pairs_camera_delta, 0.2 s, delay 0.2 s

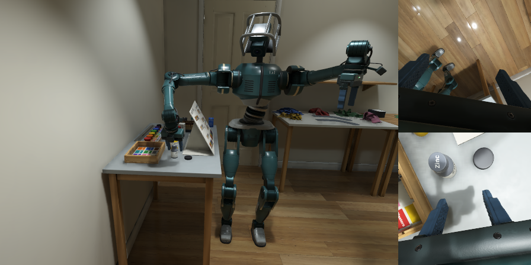R -129 84 1185, 7 78 62, 97 8 -21, 57. L 592 -114 883, -1 96 29, -76 18 -62, 110. Base. Camera 1299, 2 -96 -29

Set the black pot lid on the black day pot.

R: position x=+63 y=+12 z=+55 rotation rx=-0.1 ry=+0.1 rz=-0.2 | L: position x=+0 y=+0 z=+0 | base forward=+0 left=+0 turn_left=+0.0
